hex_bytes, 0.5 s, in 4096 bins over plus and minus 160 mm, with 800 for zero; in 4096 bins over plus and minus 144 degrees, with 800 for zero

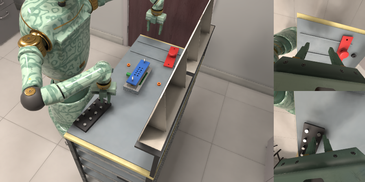R -114 915 685, 0 100 0, 100 0 -5, 24. L 145 854 1187, -1 100 -1, 90 0 -43, 65. Base. Camera 984, 3 77 63, 100 -4 0

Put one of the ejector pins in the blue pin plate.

81080386E800800800C9080A7FE80580080080067C800800800
